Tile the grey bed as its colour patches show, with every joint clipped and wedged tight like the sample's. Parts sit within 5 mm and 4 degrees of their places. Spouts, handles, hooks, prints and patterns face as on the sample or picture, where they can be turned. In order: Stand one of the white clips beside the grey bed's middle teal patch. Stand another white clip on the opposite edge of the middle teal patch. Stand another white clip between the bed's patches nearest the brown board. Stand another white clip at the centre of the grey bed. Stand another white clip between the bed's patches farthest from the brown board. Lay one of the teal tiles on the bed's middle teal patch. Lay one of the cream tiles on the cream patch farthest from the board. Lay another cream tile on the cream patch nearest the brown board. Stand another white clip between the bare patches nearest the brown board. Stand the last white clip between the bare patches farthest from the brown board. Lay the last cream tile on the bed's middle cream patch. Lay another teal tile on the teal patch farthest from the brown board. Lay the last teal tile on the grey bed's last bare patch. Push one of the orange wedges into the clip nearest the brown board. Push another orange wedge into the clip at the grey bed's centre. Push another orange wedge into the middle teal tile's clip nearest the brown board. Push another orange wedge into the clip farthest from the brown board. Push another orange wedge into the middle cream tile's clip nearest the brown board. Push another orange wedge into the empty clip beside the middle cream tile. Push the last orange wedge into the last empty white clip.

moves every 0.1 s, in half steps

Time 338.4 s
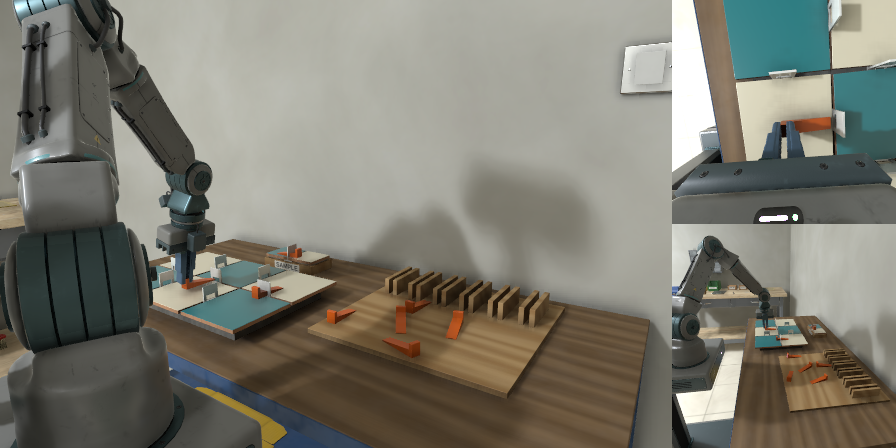C512 R417577486483598514561500579007e411461415

hold
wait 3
R503506503501498496500
R504512507503498494500
R508512514504498496500
R515508521
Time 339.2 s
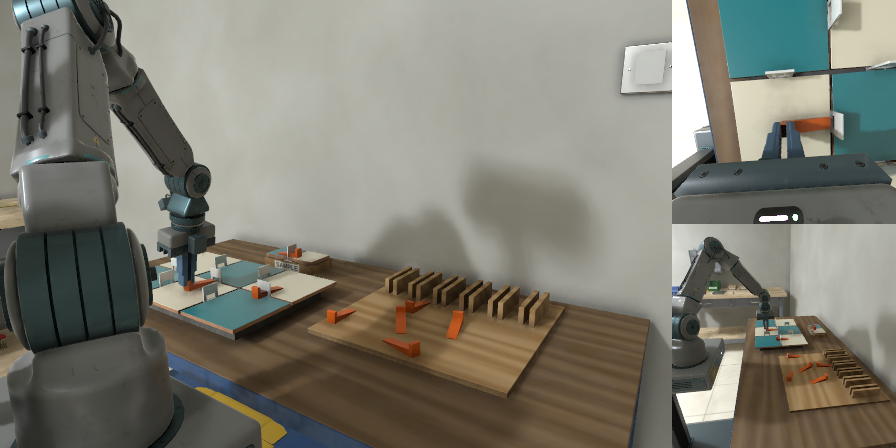C512 R418579488485598515560497580007e411462417

R520504523500500500500
R521504524
R518506524
R517508523500500500500
R515512519
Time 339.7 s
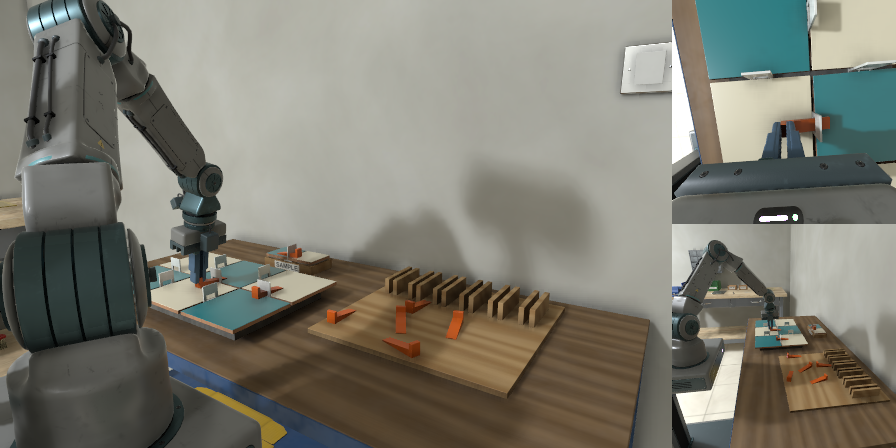C512 R422579493485598515560497580007e412465421

R514514517
R515516519
R518518524
R522518529
R525518531
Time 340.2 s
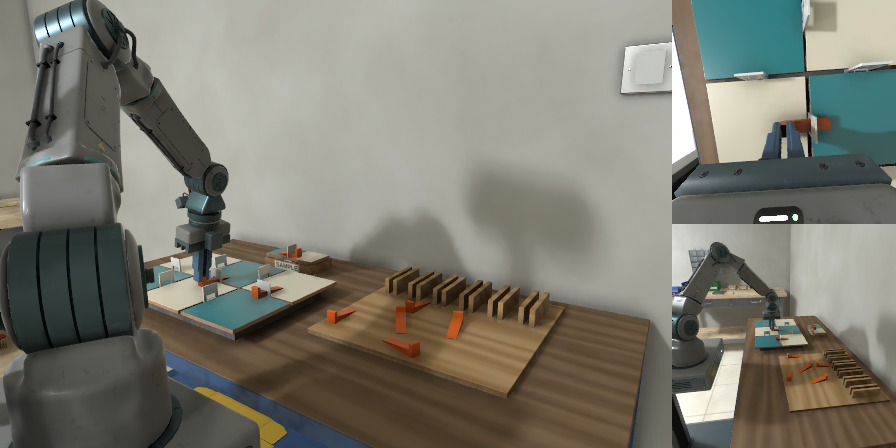C512 R423579495483598512560500580007e413467424

hold
R518518521
hold
hold
hold
